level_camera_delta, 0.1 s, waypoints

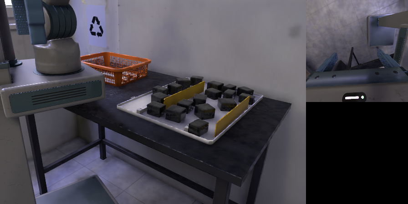R -201 52 416, 0 100 0, -58 0 82, 110. Base. Camera 379, 1 38 92, 100 -3 0

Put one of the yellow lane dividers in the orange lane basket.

R517506512500500500460 B500500500
